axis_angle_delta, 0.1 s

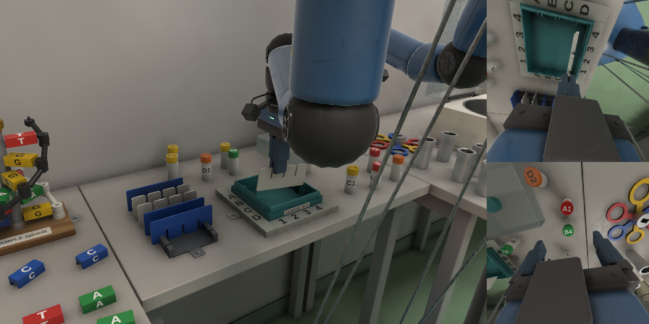R 478 -313 124, 0 0 -100, 0 -100 0, 94. L 333 67 116, 0 1 -100, -100 0 0, 2. Base. Camera -217 525 452, 75 -51 -42, -55 -84 3

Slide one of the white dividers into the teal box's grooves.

right position: 0.0 0.0 0.0
left position: 0.1 -1.2 -0.9; rotation: -0.70 0.00 -0.71 0.7; gripper: 0.0
base: 0.0 0.0 0.0
